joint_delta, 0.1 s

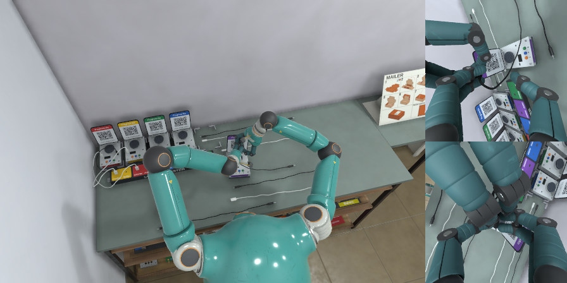R joints 92 59 -43 105 -82 89 -139, 493 -86 250, 11 40 -91, 88 39 27, 5, tips 0 -11 128, 12 11 129, -12 10 131. L joints 152 44 -114 126 -119 43 -80, 463 -62 251, 61 -37 -70, -58 39 -71, 42, tips 0 33 146, 12 -24 144, -12 -27 144. Torso joints 438. Base. Camera -257 201 1388, 58 -12 -80, -21 -98 -1

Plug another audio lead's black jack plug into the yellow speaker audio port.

R498499497508499499503495t500506497i500491496m500492495 L501500500492500500498525t500501500i500473501m500478501 B500500500
